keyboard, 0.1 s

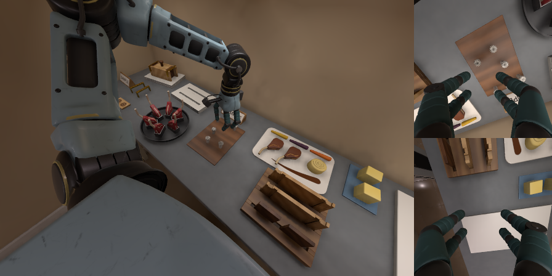R 440 312 -20, 0 100 0, 76 0 65, 59, tips 19 -38 131, 19 38 131, -19 37 131, -19 -37 131. L 68 380 381, -2 100 1, -37 -2 93, 41, tips 19 29 131, 19 -29 131, -19 -29 131, -19 29 131. Base. Head 41 52. Camera 530, 0 78 62, 100 0 0

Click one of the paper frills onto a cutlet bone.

L> d2 f18 s1
